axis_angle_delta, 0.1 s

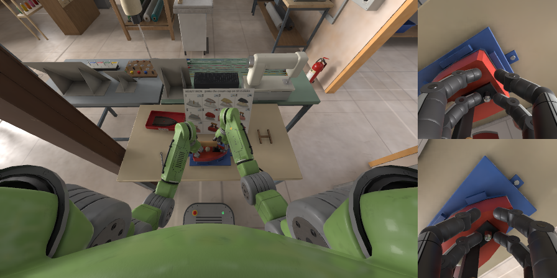R 470 -74 91, -8 7 -99, -70 -71 0, 15, tips 18 -15 147, 18 16 147, -18 16 146, -18 -15 146. L 439 83 90, 10 -6 -99, 52 85 0, 15, tips 18 16 147, 18 -15 146, -18 -16 147, -18 16 146. Base. Head 0 60. Camera 100 0 827, 50 0 -87, 0 -100 0

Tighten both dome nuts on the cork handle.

right position: -0.3 -0.2 -0.2; rotation: 0.00 0.00 -1.00 11.3; gripper: 0.9; thumb: 0.0 0.4 0.0; index: 0.0 -0.4 0.0; middle: 0.0 -0.3 0.0; ring: 0.0 0.4 0.0
left position: 0.0 0.0 0.0; rotation: -0.06 0.79 -0.61 0.2; gripper: 0.9; thumb: 0.0 -0.5 0.0; index: 0.0 0.4 0.0; middle: 0.0 0.4 0.0; ring: 0.0 -0.4 0.0
base: 0.0 0.0 0.0
head: 0.0 -0.1
